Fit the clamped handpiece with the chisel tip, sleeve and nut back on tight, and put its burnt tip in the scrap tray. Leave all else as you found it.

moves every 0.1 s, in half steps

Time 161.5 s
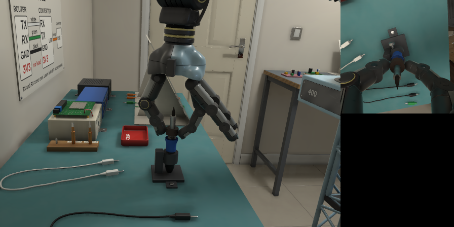C519 R505557394500600500598500483026t500475676i530624657m500524678r470625657e559409460

R498500500500436500500t500503499i500499501m500492498r500498502
R500500502500420500500t500511496i500493506m500480493r500494505
R500500502500410500500t500518493m500470487r500493506
R498498502500406500500t500518493i500492506m500469486r500492506
R498498500500408500500t500519493i500492506r500492506e474542553
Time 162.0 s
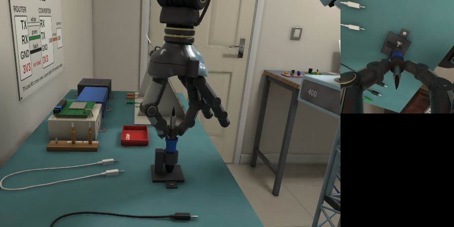C519 R505556394500600500582500557020t500477675i530616664m500520678r470617663e555416471

R498498500500408500500t500518493i500492506m500471487r500492506
R498498500500408500500t500517494i500492505m500472488r500492505
R500500500500408500500t500516494i500492505m500473488r500492505
R500500500500408500500t500515494i500492505m500474489r500492505
R500500500500408500500t500515495i500492505r500492505
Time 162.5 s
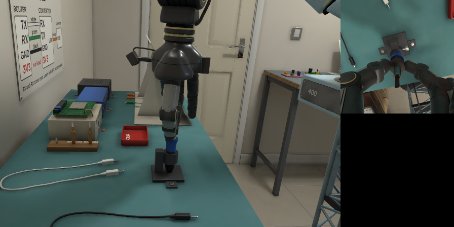C519 R505556394500600500510500600020t500477675i530604672m500521678r470605672e549428483

R500500500500416500500i500492504m500475490r500492504
R500500500500436500500t500514495i500495502
R500500500500462500500i500497501m500476490r500496502
R500500500500484500500i500496501m500477490r500496502
R500500500
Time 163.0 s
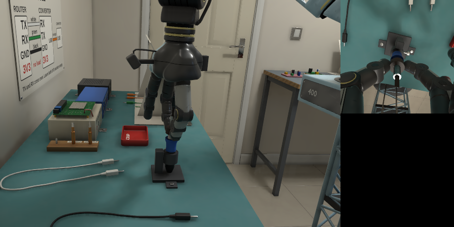C519 R505556394500600500469500595021t500477675i530595676m500520678r470596676e546435489

hold
Rt500513495m500478491
Rt500508497m500486495
R500502500t500501499m500497499r500501500
R500504500t500499500m500501500
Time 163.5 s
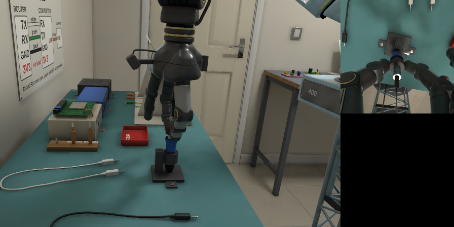C519 R505556394500600500469500595023t500475675i530594676m500521678r470596676e546435489

hold
R500498500500500504500r500499500
R502488500500500514500t500499500m500501500
R504480500497500524500t500496500i500502499m500504500r500502499
R506476500497500530500t500494500i500513493m500506500r500515492
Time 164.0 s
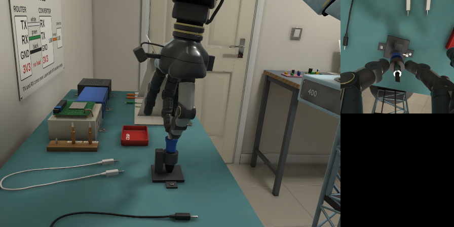C519 R505554394488599499469497595029t500473675i530595675m500525678r470597676e550430488

R506478500497500530500t500504499i500529482m500492498r500528482
R506478500497500528500t500513496i500520488m500479493r500518488
R506482500497500522500t500501500i500517488m500499500r500515488
Rt500500501i500508494m500504502
Rm500508503r500506495
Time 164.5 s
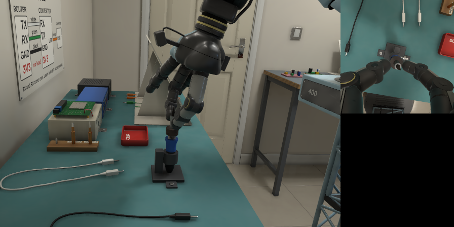C519 R506550394470595497470493595021t500476675i530624657m500520677r470623658e560418485

R498500500500502500500
hold
hold
Rt500501500m500498500
R502500502t500504500m500496500
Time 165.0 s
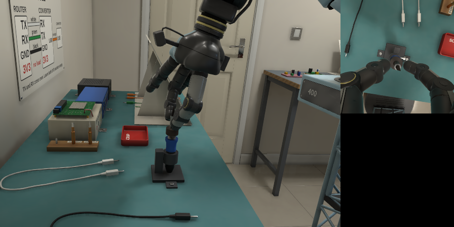C519 R506550394470595497471493595022t500476675i530625657m500521678r470625657e560418485

R504500502m500496500
Rm500496500
Rt500504500m500496500
Rm500496500
Rt500504500m500496500
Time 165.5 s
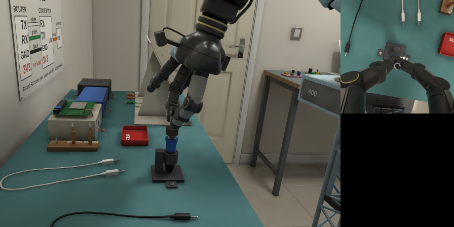C519 R506550394470595497471493595010t500481675i530625657m500515678r470625657e561417485

Rt500504500m500496500
R500496500t500499500m500499499
R500492500t500505498i500498502m500490496r500497503
R500492500t500511495i500494505m500480491r500493506
Rt500516493i500492507m500476488r500493506
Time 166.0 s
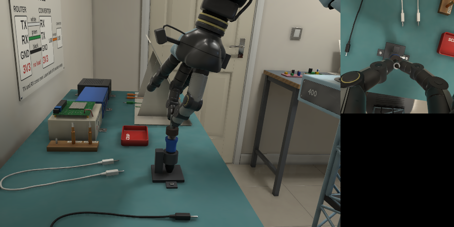C519 R506549394470595498471493595006t500483675i530621660m500512677r470621661e561417485

R500496498i500492506r500492506
Rt500516494i500492506m500477489r500492506
Ri500492506r500492506
R500494498i500492505r500492505
Rt500515493i500492505m500476488r500492505
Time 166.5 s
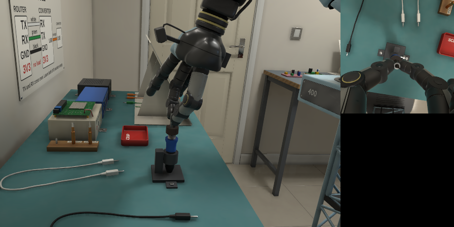C519 R506548394470595497471493595005t500484675i530610669m500512677r470610668e562417485

R500494500i500494504r500492505
R500484500i500493504r500492505
R502470500
R502460502i500498501r500496502e524490513
R500454502i500498501
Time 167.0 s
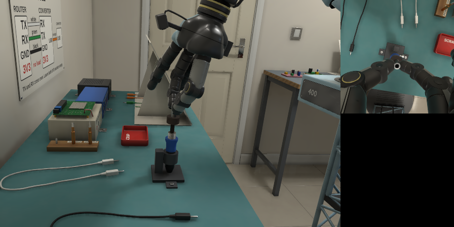C519 R506541394470595497471493595005t500484675i530601674m500512677r470599675e565415486

R500452500
R500454498i500498501r500498501
R500462500
R500472502
R500484500
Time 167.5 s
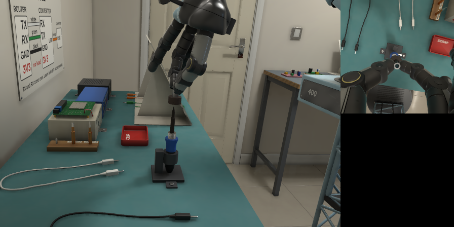C519 R506531394470595497471493595005t500484675i530600675m500512677r470597676e571412488

Ri500498500
hold
Ri500498501
R500500504i500497501
R503502516500498500500
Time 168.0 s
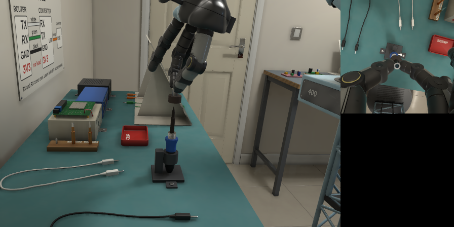C519 R506531395470595497471493595005t500484675i530595676m500512677r470597676e572412489

R507508534
R510530554500496500500
R514552568500496500500
R514564576500496500500
R515566577500496500500
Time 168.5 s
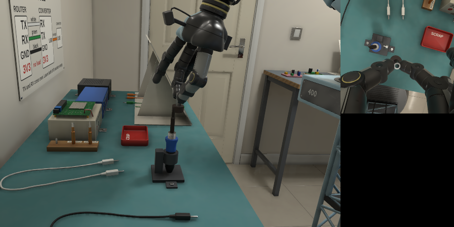C519 R509542411470595496467493594005t500484675i530594676m500512677r470597676e577415499

R514572568500496500500
R512580556500496500500
R507588536e465540523
R505592518e444552514
R500584506502500500500e438552506
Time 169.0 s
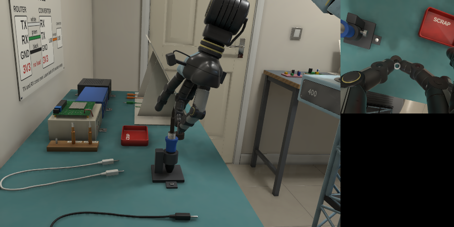C519 R512565421471595495465494593005t500484675i530594676m500512677r470597676e571425507

R500570502e446548502
R502550500
R502532500
R500520500
R500514500
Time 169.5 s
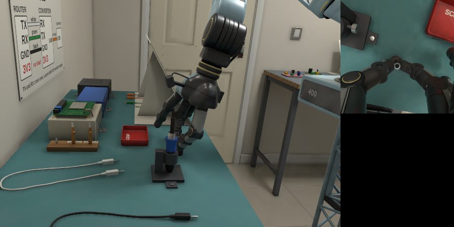C519 R512575422471595496465493593005t500484675i530594676m500512677r470597676e561434508

R500508500
hold
hold
R500500500
hold
hold
hold
R500500500
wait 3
Rt500514494m500477489
Rt500507497m500489495
Rt500499500m500499500
Rm500501500
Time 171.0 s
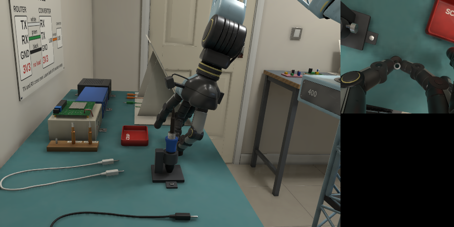C519 R512576422470595496465493593009t500482675i530594676m500514678r470597676e561435508

hold
Rt500499500
Rm500501500
Rt500494500i500504498m500505500r500503498
Rt500493500i500517491m500508500r500515491
Ri500520489m500506500r500520487
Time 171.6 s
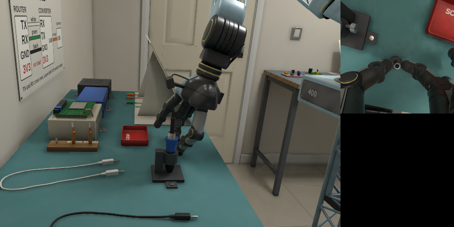C519 R512576422471595496465493593018t500478675i530600674m500519678r470602673e561435508

Rt500498500i500516490m500503500
R500486500i500513490r500513490
R500466498t500499501i500512491r500510492
R502442498t500502500m500498500
R500424500i500503498m500496499r500503498e560442492
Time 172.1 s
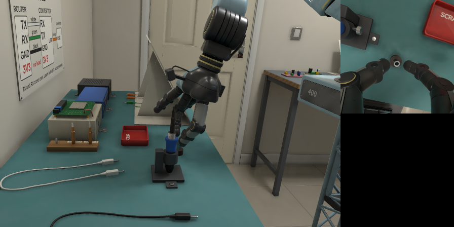C519 R512569421470595496465493593023t500475676i530624657m500521678r470623658e566428506

R500410500500502500500t500508498i500497503m500487496r500495504e570442494
R500404500500504500500t500502500i500500499m500500501r500501500e574446494
R498402490t500504499i500499500m500495499r500499501e566452490
R495404476500502500500t500498501i500502498m500506502r500504497e548462488
R490420454500504500500e517472473
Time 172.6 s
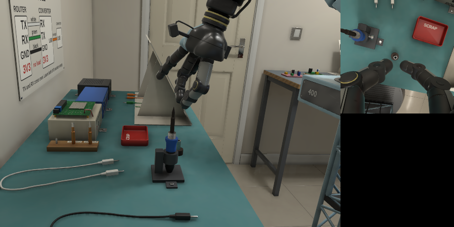C519 R511544419469595497467492594012t500480675i530623658m500515677r470624658e583414503

R484442429i500502499
R479464409500504500500
R479480405
R485496417500502500500
R490510442500502500500
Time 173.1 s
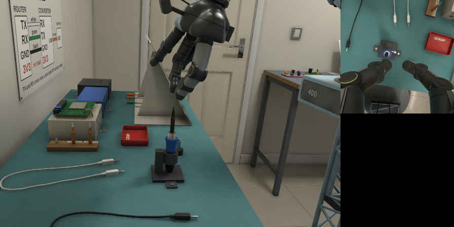C519 R507535398470595499470492595018t500478676i530625657m500519678r470625657e573411488

R493514468500502500500
hold
hold
hold
hold
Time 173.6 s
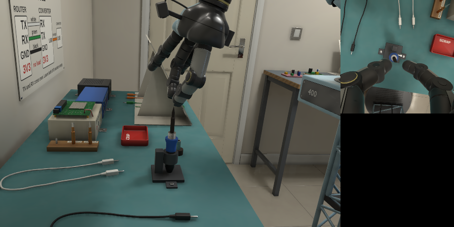C519 R506537394470595499471492595018t500478676i530625657m500520678r470625657e569411484

R500518498
R500536498
R500548498
R500550500
R502544502
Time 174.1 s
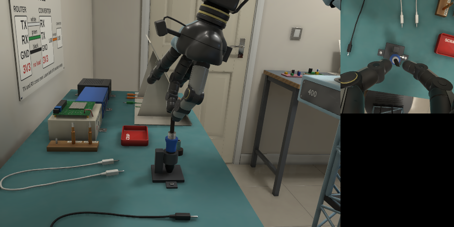C519 R506546394470595499471492595018t500478676i530625657m500520678r470625657e563414482

R500534500
R500518500
hold
hold
hold
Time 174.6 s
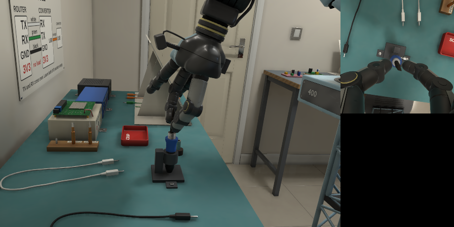C519 R506551394470595499471492595018t500478676i530625657m500520678r470625657e561416481

Rt500503500m500497500
R500500502t500504500m500495500
Rt500504500
Rt500504500m500495500
Rt500504500m500495500
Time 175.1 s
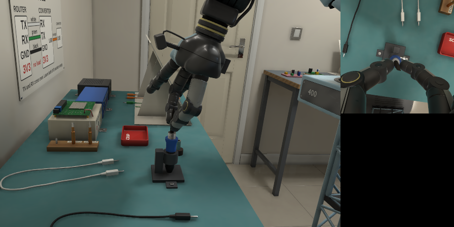C519 R506551394470595499471492595008t500483676i530625657m500514678r470625657e561416481

Rt500504500m500495500
Rt500501500m500499500
Rt500505498i500498501m500491496r500499501
Rt500511495i500495505m500481491r500495504
Rt500516493i500493506m500475487r500491507
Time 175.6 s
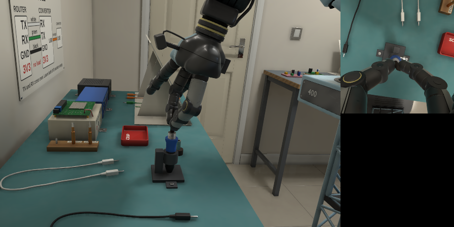C519 R506551394470595499471492595003t500484675i530622659m500511678r470623659e561416481

Ri500492506r500492506
Rt500516493i500492506m500476488r500492506
Ri500492506r500492505
Ri500492505r500492505
Ri500492505r500492505
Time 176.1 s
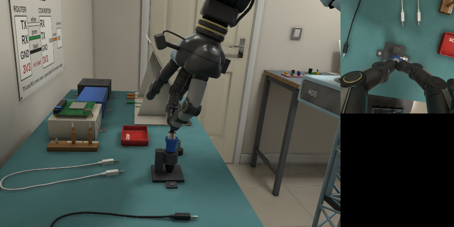C519 R506551394470595499471492595002t500485675i530609669m500511677r470608669e561416481

Ri500492505r500492505
R502488500i500492505r500492505
R502468500i500492504r500491504
R502454500
R500452500r500495502
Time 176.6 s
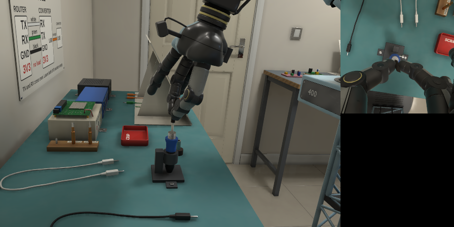C519 R506544394469595499471492595002t500485675i530598675m500511677r470596675e565413482

R498464500i500496501
hold
R500498498
hold
hold
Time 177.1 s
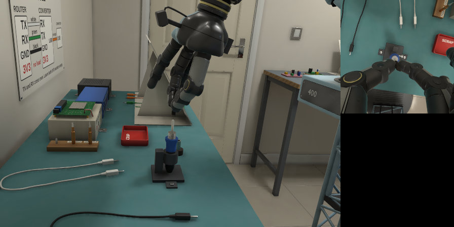C519 R506541394470595499471492595002t500485675i530594676m500511677r470595676e568412483

R491496518500502504500
R479498537500504508500
R466510559500504512500
R458526573498504512500e515508535
R451534578498504514500e509516538
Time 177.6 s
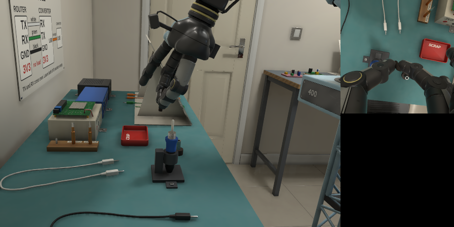C519 R498544407462593499475491596002t500485675i530594676m500511677r470595676e571411487

R451536582500506514500e505518536
R453536580500506514500e503518534
R453536581500506514500e501524538
R453538583500506514500e497532544
R451538580500506514500e492540548
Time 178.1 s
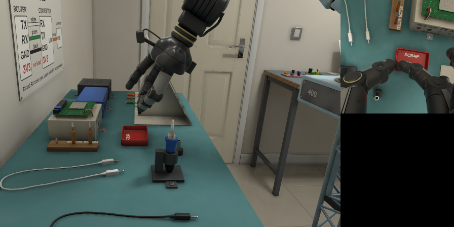C519 R485554428452587501481489597002t500485675i530594676m500511677r470595676e572418498

R453542577500506514500e488548554
R458546571500506514500e484558558
R470548549500506514500
R485544524500504510500
R496526506502502506500
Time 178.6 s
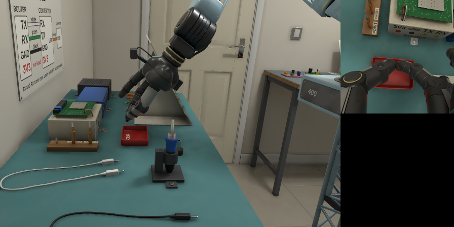C519 R477565441444583502486488598002t500485675i530594676m500511677r470595676e567432511

R500510500502502504500
hold
hold
R500518500
R498538500
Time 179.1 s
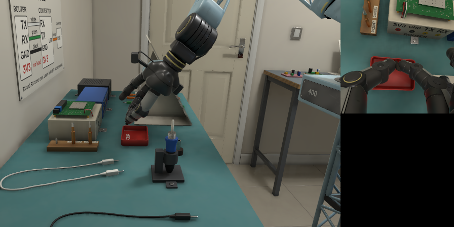C519 R477568441443582503487487598002t500485675i530594676m500511677r470595676e565435512

R496546500e473548517
R500544502e477546517
R506530500e486532514
R508518500
R510512500
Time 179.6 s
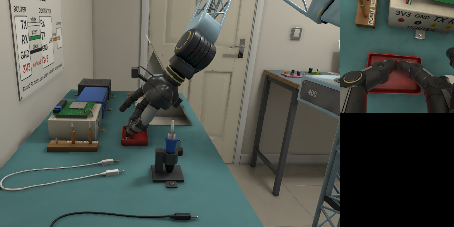C519 R478577441442582503487487598002t500485675i530594676m500511677r470595676e560444516

R512510500
hold
hold
R500502500
hold
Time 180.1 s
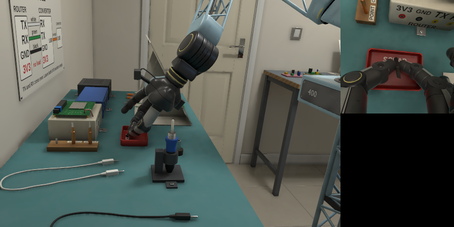C519 R479578441442582503487487598002t500486675i530594676m500511677r470595676e560445516

Rt500512495m500482492
Rt500504499m500494498
R500502500t500499500m500500501
Rm500500499
Rt500499500m500500499
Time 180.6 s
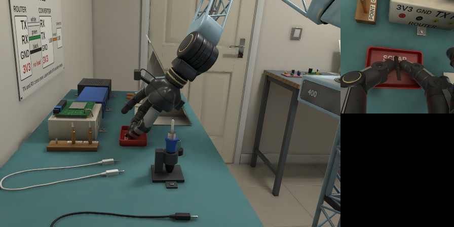C519 R479578441442582503487487598006t500484675i530594676m500513678r470595676e560445516

Rt500499500m500500499
Rt500497500i500504498m500503500r500504498
Rt500493500i500512494m500507500r500512494
Ri500516491r500517491
Rt500496500i500520488r500516490
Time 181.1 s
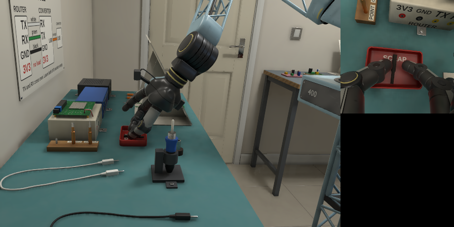C519 R479578441442582503487487598017t500479676i530604671m500519678r470605671e560445516

R500496500t500499500r500515489
R500476500i500510493r500513490
R502452500i500508494r500508494
R502442498500508498500i500507495r500505496e525444475
R500444498500518496500r500503498e517446467
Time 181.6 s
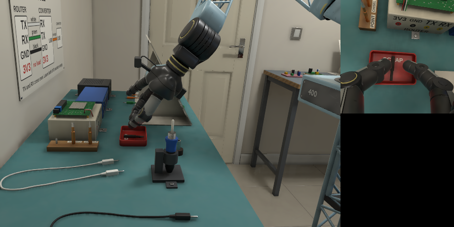C519 R480570441443582504489487598020t500477676i530624658m500520678r470623659e564437513

R496452496500526494500e503452456
R498456494500534494500e496458452
R498460496498538494500e492466454
R496462496498538492500i500502498e489472456
R492466494498538492500e485478457
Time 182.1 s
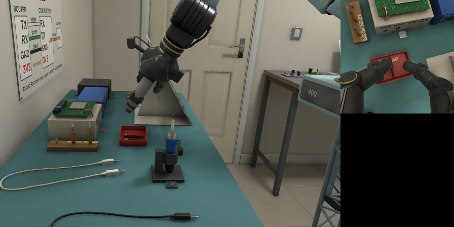C519 R479558441451585519518488598020t500477676i530623659m500520678r470625657e564427502

R488470490498538492500e479488461
R484474489498538494500e473496465
R480478489498536494500
R478484485498536494500
R477486483498538494500
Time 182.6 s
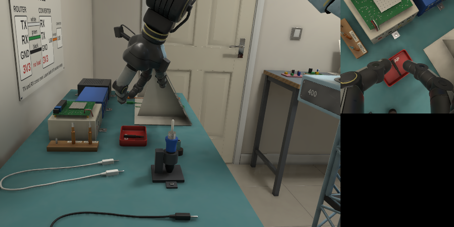C519 R475551438466588533552488585020t500477676i530623659m500520678r470625657e557426493

R475488483496538494500
R472490485496538494500
R470494485496536496500
R469494483494536496500e461528477
R467494481494536496500e461530479
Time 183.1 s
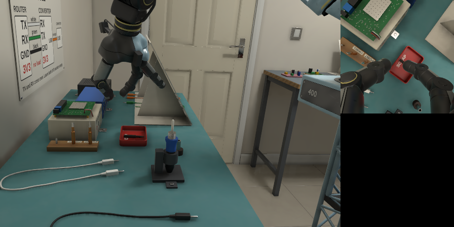C519 R467549434483591537577489562020t500477676i530623659m500520678r470625657e547431485

R467496483494536496500e461530475
R467498481496538498500e463528473
R467498481494538498500
R465500481494536498500
R465502483494536500500
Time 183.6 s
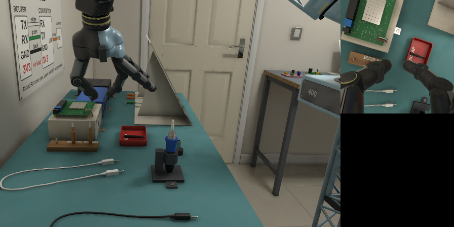C519 R459549429499593536594489533020t500477676i530623659m500520678r470625657e537439479

R465500481494536500500
R467500481494536500500
R466502485494536502500
R468504485494536502500
R471504483492536502500
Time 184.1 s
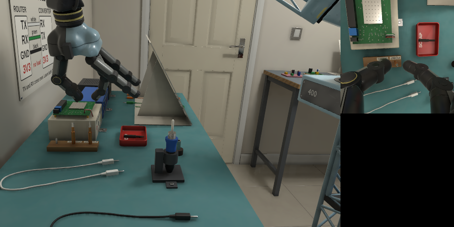C519 R450549424510595528599490500020t500477676i530623659m500520678r470625657e530446473

R470504485492538502500
R472508487494538502500
R474510487494536502500
R480516489494536504500
R486522496494536504500
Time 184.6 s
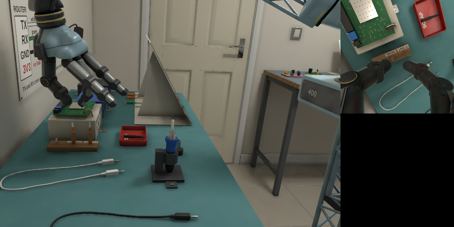C519 R444553420516597518594491466020t500477676i530623659m500520678r470625657e525452469

R492528500494534504500
R498530500496532504500
R502520502498520504500
R502506500498506502500
hold
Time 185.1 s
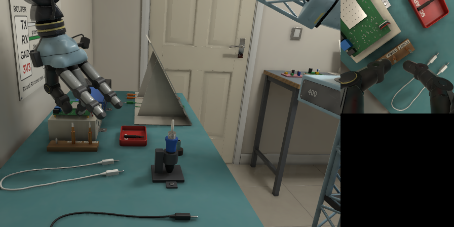C519 R443557420517598513586492450020t500477676i530623659m500520678r470625657e525455471

hold
R496520496e492518502
R494540494
R494558494
R498558498
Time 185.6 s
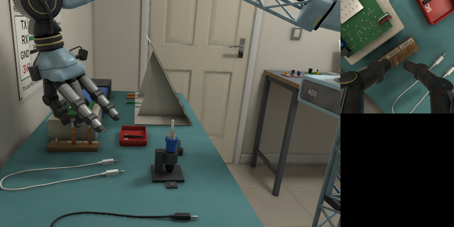C519 R442566419517598512586491450020t500477676i530623659m500520678r470625657e522460471

R502552498
R502542500
R502524500
hold
hold
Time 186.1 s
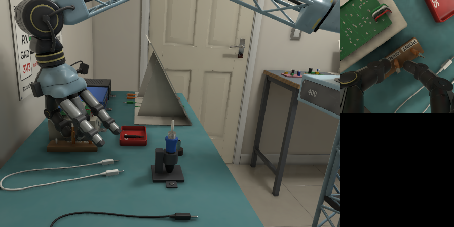C519 R443574419517598512586491450020t500477676i530623659m500520678r470625657e521464470

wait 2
Rt500503500i500502498m500497500
R498500502t500504500m500496500
Rt500504500m500496500
Rt500504500m500495500
Rt500504500m500496500
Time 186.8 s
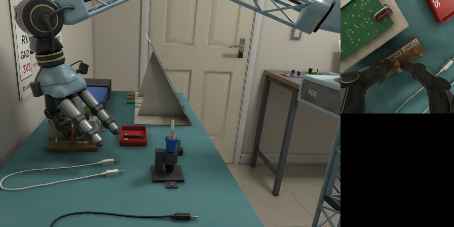C519 R442574419517598512586491450011t500481676i530622660m500516678r470625657e521464471

Rt500504500m500495500
Rt500504500m500495500
Rt500501500m500499500
Rt500506497i500501499m500490495r500498502
Rt500512494i500497502m500480490r500494505
